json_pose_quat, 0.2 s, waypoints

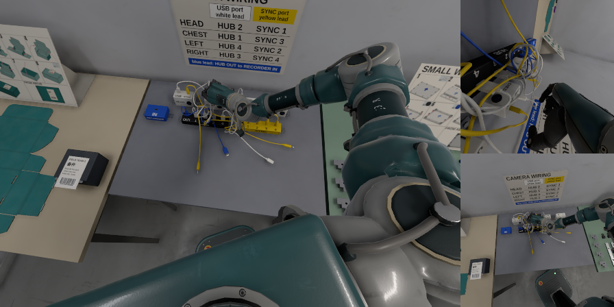R 652 -151 126, 86 -27 -43, 33 94 5, 35, tips 15 13 111, 15 81 113, 6 43 74, -10 40 66, -21 39 59. Base. Head -18 65. Camera 112 -23 741, 39 -13 -91, -31 -95 0
{"arm": {"position": [0.652, -0.151, 0.126], "rotation": [0.527, 0.153, 0.833, -0.066], "gripper": 0.035, "thumb": [0.015, 0.013, 0.111], "index": [0.015, 0.081, 0.113], "middle": [0.006, 0.043, 0.074], "ring": [-0.010, 0.040, 0.066], "little": [-0.021, 0.039, 0.059]}, "base": [0.000, 0.000, 0.000], "head": [-0.316, 1.142]}

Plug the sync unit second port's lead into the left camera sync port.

{"arm": {"position": [0.634, -0.143, 0.136], "rotation": [0.520, 0.154, 0.838, -0.065], "gripper": 0.019, "thumb": [0.017, 0.024, 0.106], "index": [0.017, 0.070, 0.108], "middle": [0.006, 0.044, 0.074]}}
